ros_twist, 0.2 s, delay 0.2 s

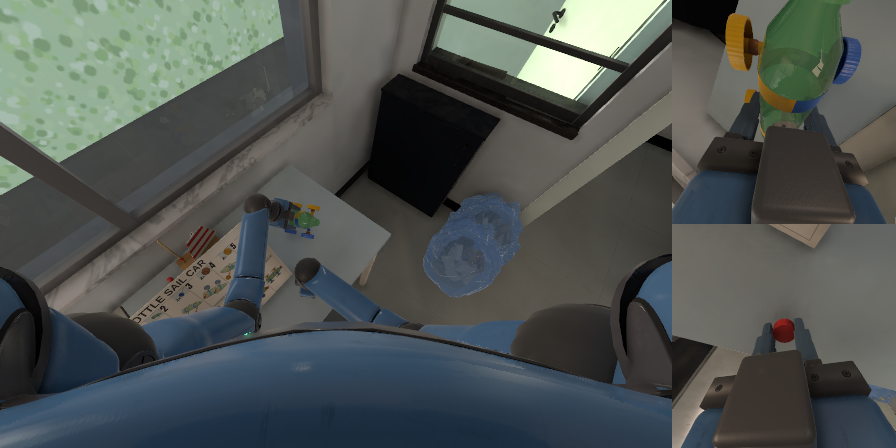R 323 86 47, 5 5 -100, 99 -15 4, 30. L 565 151 128, 33 -32 -89, -87 25 -42, 61. Base. Camera 96 0 941, 48 -1 -88, -2 -100 0

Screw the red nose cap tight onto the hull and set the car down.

right_twist: {linear: {x: 0.084, y: -0.094, z: 0.107}, angular: {x: 0.46, y: -0.45, z: 0.23}}
right_gripper: {position: 0.026}
left_twist: {linear: {x: 0.000, y: 0.000, z: 0.000}, angular: {x: 0.00, y: 0.00, z: 0.00}}
left_gripper: {position: 0.059}
cmd_vel: {linear: {x: 0.000, y: 0.000}, angular: {z: 0.00}}
